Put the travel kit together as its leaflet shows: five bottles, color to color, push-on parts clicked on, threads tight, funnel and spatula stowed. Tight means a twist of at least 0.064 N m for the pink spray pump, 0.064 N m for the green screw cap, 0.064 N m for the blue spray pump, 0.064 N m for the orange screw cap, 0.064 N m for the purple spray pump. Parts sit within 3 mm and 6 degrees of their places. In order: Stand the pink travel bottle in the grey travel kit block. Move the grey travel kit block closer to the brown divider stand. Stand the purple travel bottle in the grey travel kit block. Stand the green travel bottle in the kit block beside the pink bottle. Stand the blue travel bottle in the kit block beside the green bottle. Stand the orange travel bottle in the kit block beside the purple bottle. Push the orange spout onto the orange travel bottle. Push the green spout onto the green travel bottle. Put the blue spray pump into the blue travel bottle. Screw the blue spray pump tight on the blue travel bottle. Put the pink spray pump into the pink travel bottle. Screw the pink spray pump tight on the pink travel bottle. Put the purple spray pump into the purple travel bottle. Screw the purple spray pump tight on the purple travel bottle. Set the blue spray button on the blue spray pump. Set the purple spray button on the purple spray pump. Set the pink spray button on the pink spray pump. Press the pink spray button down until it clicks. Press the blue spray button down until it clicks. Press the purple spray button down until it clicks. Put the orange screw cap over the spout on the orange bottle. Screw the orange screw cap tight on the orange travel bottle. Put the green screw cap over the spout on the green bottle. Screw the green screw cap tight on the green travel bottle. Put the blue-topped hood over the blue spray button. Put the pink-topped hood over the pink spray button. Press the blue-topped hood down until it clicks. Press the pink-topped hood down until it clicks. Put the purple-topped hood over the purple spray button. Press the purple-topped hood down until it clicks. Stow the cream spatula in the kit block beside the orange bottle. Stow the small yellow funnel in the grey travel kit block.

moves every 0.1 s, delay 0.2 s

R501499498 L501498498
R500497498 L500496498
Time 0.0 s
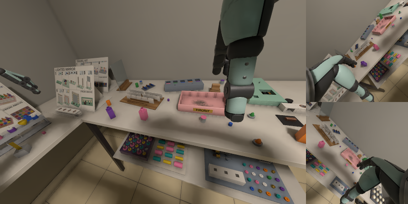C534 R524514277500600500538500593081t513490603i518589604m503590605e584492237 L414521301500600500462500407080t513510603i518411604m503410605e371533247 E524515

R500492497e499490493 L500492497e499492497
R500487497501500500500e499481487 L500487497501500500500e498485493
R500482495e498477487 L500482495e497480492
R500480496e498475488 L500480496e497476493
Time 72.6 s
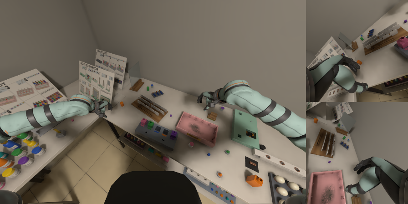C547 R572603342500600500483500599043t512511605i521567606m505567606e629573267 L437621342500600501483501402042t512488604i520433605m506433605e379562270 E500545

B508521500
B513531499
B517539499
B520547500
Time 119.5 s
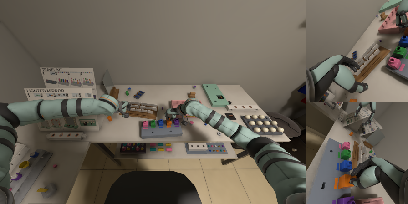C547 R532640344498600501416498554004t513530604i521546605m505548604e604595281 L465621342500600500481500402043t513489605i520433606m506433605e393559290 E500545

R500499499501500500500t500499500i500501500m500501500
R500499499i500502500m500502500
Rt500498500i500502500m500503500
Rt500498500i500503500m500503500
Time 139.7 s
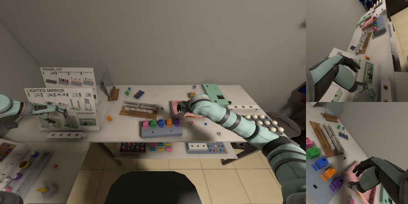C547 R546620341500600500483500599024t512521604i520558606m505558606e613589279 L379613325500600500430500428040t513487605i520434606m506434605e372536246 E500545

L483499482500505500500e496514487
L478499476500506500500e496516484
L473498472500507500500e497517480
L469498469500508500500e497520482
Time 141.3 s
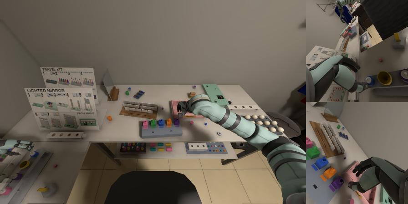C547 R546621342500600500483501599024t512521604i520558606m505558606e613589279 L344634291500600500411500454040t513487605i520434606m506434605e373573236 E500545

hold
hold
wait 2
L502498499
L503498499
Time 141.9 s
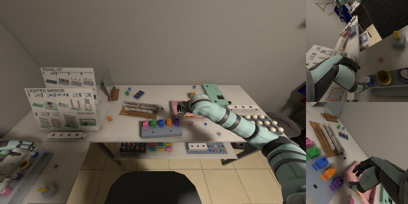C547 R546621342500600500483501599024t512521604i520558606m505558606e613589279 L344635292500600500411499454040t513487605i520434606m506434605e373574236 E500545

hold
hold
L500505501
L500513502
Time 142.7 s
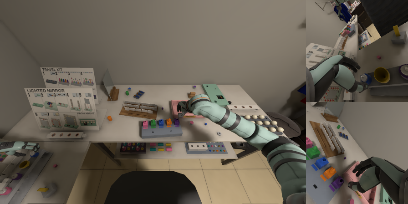C547 R546621342500600500483501599024t512521604i520558606m505558606e612589279 L344643292500600500411500454040t513487605i520434606m506434605e375579240 E500545

L501507499
hold
hold
Lt500497500i500504500m500503500
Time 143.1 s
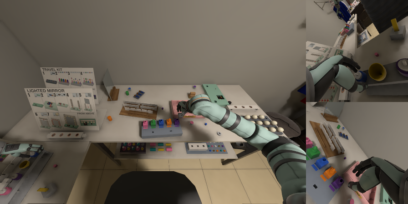C547 R546621341500600500483501599024t512521604i520558606m505558606e612589279 L344647293500600500411500454040t513487605i520434606m506434605e376581243 E500545

Lt500495500i500506500m500505500
Li500506500m500505500
Lt500495500i500507500m500505500
Lt500496500i500507500m500505500
Lt500496500i500507500m500505500
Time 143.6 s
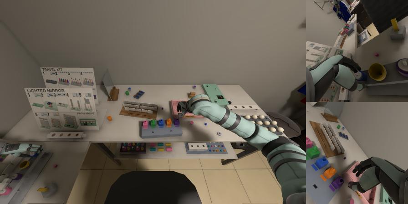C547 R546621342500600500483501599024t512521604i520558606m505558606e613589279 L344647293500600500411500454031t513483605i520440606m506439605e376581243 E500545

Lt500495500i500507500m500505500
Lt499500500i500502499m500505500
Lm500505500
Lt500497500i499503499m500501500
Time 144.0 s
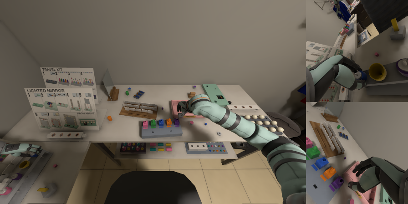C547 R546621342500600500483501599024t512521604i520558606m505558606e612589279 L344647293500600500411500454023t513481605i520446606m506445605e376581243 E500545

Lt501491498i499506499m500501499
Lt501487497i499507499m500502498
Lt502485497i499508498m499505498
Li499509498
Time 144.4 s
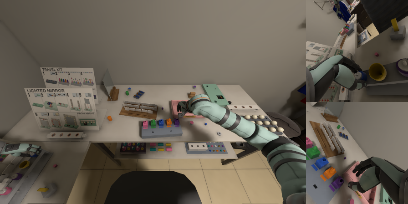C547 R546621342500600500483501599024t512521604i520558606m505558606e612589279 L344647293500600500411500454021t512481605i520447606m506446605e376581243 E500545

Lt502487497
Lm500505498
Li498509497
L501496499t502489497i498508497m500504498
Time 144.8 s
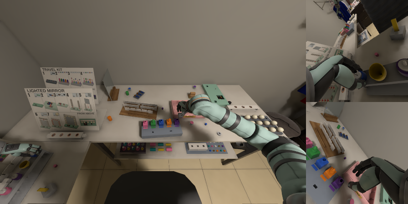C547 R546621342500600500483501599024t512521604i520558606m505558606e612589279 L344647293500600500411500454020t512479605i521447606m505447605e376581243 E500545

L501488499t501491498i498507498m500503499
L501478499
L501466499
L503457499500499500500t502490498
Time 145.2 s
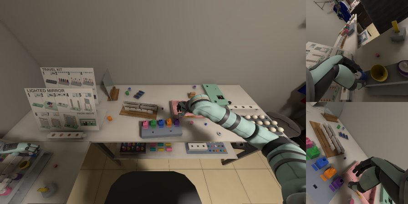C547 R546621341500600500483501599024t512521604i520558606m505558606e613589279 L344644293500600500411500454020t512480605i520447606m505447605e376580241 E500545

L515459505500494500500t502489498
L529466511500490499500t502488497i499508497m500504498
L540474515500486499500t502487497
L546480517500484499500e498483476
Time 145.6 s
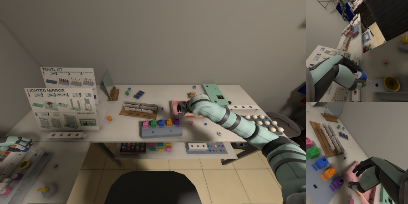C547 R546621342500600500483501599024t512521604i520558606m505558606e613589279 L348627295499600500414499448020t512480605i520447606m505447605e372571232 E500545

L548483518501483499500
L548483519501483499500
L548483519501483499500
L547483519501482499500
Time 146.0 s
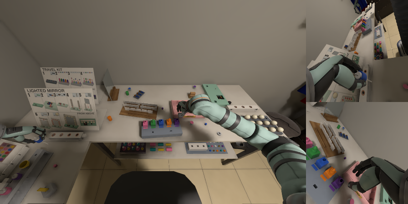C547 R546621342500600500483501599024t512521604i520558606m505558606e612589279 L368619303499600499429499429020t512480605i521448606m505447605e371563221 E500545

L547482519501482500500
L547482519501483500500
L548482520501483499500
L547482519501483499500
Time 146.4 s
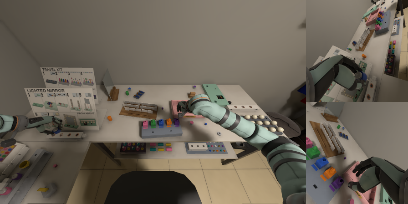C547 R546621342501600500483501599024t512521604i520558606m505558606e612589280 L389612311499600499451498413020t512480605i521448606m505447605e370553221 E500545

L544483518501484499500
L539485516501486500500e519442545
L529487511501490500500e522452537
L521492507501493499500
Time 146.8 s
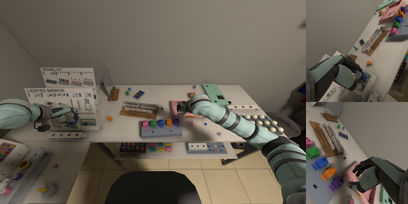C547 R546620341501600500483501599024t512521604i520558606m505558606e612589279 L410605320499600499476499403020t512480605i521448606m505447605e375525241 E500545

L510494503
Lt503488497m500503499
Lt502490498i498507498m500502499
hold
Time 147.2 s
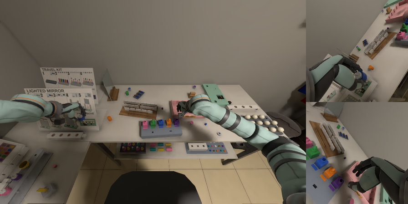C547 R546621341500600500483501599024t512521604i520558606m505558606e612589279 L415603322500600499482499402020t512480605i521448606m505447605e378518247 E500545

Lt502490498
hold
B500497500
B500490500
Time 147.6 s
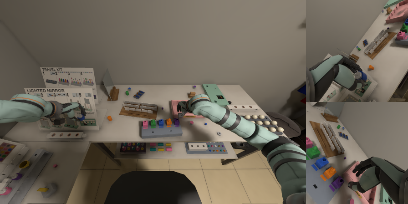C547 R546620341500600500483501599024t512521604i520558606m505558606e612589279 L416603323500600500482500402020t512480605i520447606m505446605e379518247 E500545

B500480500
B500469501
B500459501
B500450501
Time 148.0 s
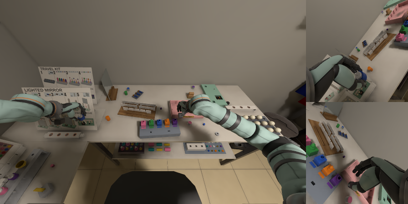C547 R547620341501600500483501599024t512521604i520558606m505558606e613589279 L417603323501600500482500402020t512480605i520447606m505446605e380518247 E500545

B501444501
B501440501
B500436501
B500435501
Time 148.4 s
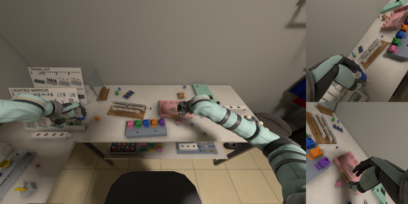C547 R546621342500600500483500599024t512521604i520558606m505558606e609589279 L416603323500600500482500402020t512480605i520447606m505446605e375518248 E500545

B500436501
B500438501
B500443501
B501449501
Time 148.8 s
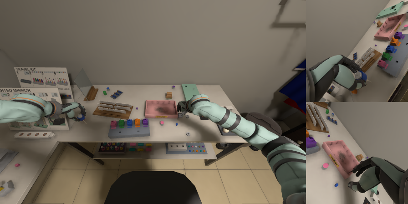C547 R546620341500600500483500599024t512521604i520558606m505558606e608589279 L415603323500600500482500402020t512480605i520447606m505446605e375518247 E500545

B501456500
B500465500
B500476501
B500486501
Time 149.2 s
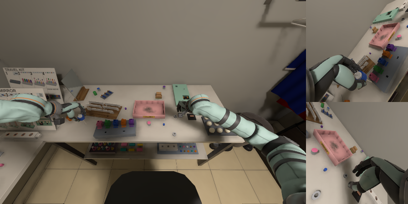C547 R545621341500600500483500599024t512521604i520558606m505558606e608589279 L415603323500600500482500402020t512480605i520447606m505446605e375518247 E500545

hold
hold
hold
hold
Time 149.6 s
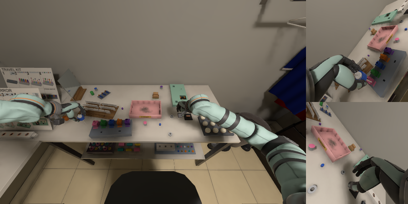C547 R545621341500600500483500599024t512521604i520558606m505558606e611589280 L415603323500600500482500402020t512480605i520447606m505446605e377519247 E500545

hold
hold
hold
hold
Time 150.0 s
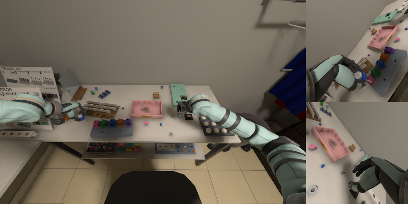C547 R546621341500600500483501599024t512521604i520558606m505558606e612589279 L415603323500600500482500402020t512480605i520447606m505446605e378518247 E500545

hold
hold
Le503496503
Le506491505
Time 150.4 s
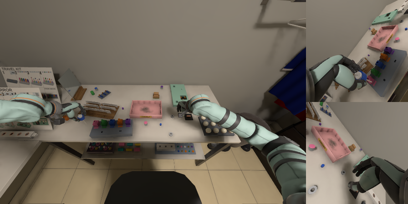C547 R546620341500600500483501599024t512521604i520558606m505558606e612589279 L415603323500600500482500402020t512480605i520447606m505446605e379518247 E500545

R500499499t500502501i500496500m500496500 L500497499e505491503
R492501498502498501500t500504501i500494500m500494500 L492493497501496499500e498499491
R482504496504496501500t500505500i500494500 L483489495502492497500e494502481
R470507493507495502500t500506500i500494500m500494500 L477487493502488495500e502489483
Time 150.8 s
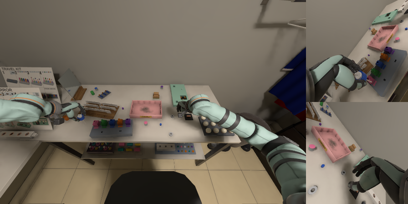C547 R545621341500600500483500598022t512522605i520556606m505556606e612589279 L414603322500600500483500402020t512480605i520447606m505446605e380516248 E500545

R460510493509493503500t500506500i500494500m500494500 L474486494502485494500e508480486
R456512493509492503500t500505500i500494500m500494500 L486495500502484497500t501488498i499508498e495506491
R454513492510491503500t500506500i500493500m500494500 L502508507501484500500t501487497i499509497m500503499e477545498
R454513492510491504500t500506499i500494499m500494499 L513517513499484502500t501488498e468587505
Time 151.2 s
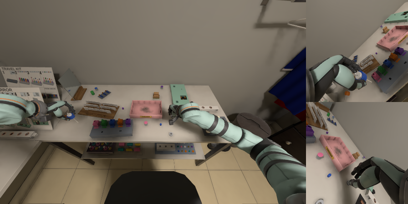C547 R530625340497599511474489596008t512528605i520549606m505549606e606596280 L405598321508600504502504400020t512480605i520447606m505446605e381512241 E500545

R456512493510492503500t500506499 L521521517498484503500t502487497i498509497m500504499e478603521
R456512493510492504500t500503499i499497499m500498499 L525521517498484503500t503487497e496591533
R455512492509491505500t501506498i499497499m500498498 L527517516499484504500e509567540
R455513492509491506500t501506498i499496499m500497499 L526513513499483503500t504487497
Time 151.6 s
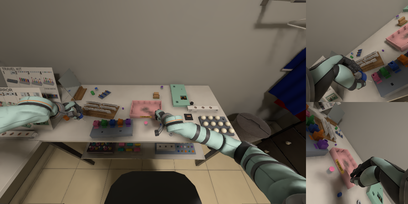C547 R510631337490596525463474589000t513534604i520542605m505543605e594604280 L412607328505600504527502404020t511480605i521448606m505446605e371544244 E500545

R454513492510491506500t500503499i499498499m500499499 L524509512498482502500
R453513491510491506500m500499500e471508500 L521508510498482501500
R452513492509491507500 L519508510498482501500
R453513493509491506500 L518509511499482501500
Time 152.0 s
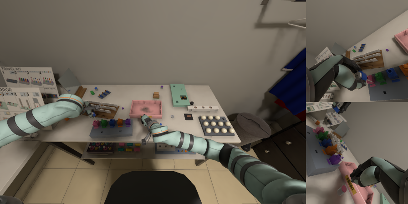C547 R488637334479591536454458578000t513535604i520542605m505542605e581609279 L422613334501600501551500414020t512480605i521448606m505447605e376567261 E500545

R456514493508491506500 L519510511499482501500
R469516494506493505500 L518511512499482500500
R485518496503496503500e485503495 L516514513501483500500
R496516498e492501497 L512515510501487500500
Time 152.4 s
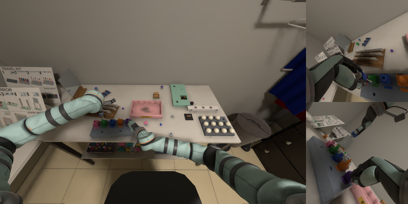C547 R466645331465583544448444565000t512535604i520542605m506543605e565613277 L431619340500600498575499434020t512480605i521448606m505447605e390577279 E500545

R500513499e495502497 L507514505501492500500
R501510499e496502497 L503509501501496500500
R501509499e497502497 L501502499t502489498i498508498m500502500
R501505499e497501498 Lt502490498i498507498
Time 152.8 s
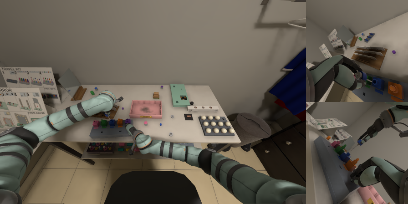C547 R464651331464582544448443563000t512535604i520542605m506543605e562614276 L434625343500600499584499445020t512480605i521448606m505447605e395581283 E500545

Rt501503499i499496499m499497498e498500500
R501502501
hold
hold
